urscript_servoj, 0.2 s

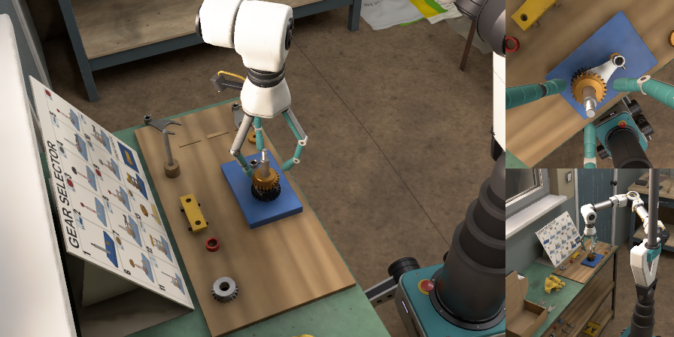R joints 117 33 -107 98 -75 85 33, 511 -75 129, 2 -4 -100, -88 -48 1, 62, tips 0 -38 199, 33 18 200, -32 19 199. Torso joints 291. Base. Camera 675 654 911, -13 -67 -73, -97 23 -4
servoj([2.0385, 0.5783, -1.8628, 1.7147, -1.3048, 1.4878, 0.5754])
rq_move(165)
set_thumb([0.000, -0.038, 0.199])
set_index([0.033, 0.018, 0.200])
set_middle([-0.032, 0.019, 0.199])
set_torso([0.291])
set_base([0.000, 0.000, 0.0000])

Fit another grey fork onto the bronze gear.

servoj([2.0844, 0.6074, -1.8344, 1.7015, -1.2657, 1.5496, 0.5483])
rq_move(167)
set_thumb([0.000, -0.035, 0.200])
set_index([0.030, 0.017, 0.200])
set_middle([-0.030, 0.018, 0.199])
set_base([0.000, 0.000, 0.0001])
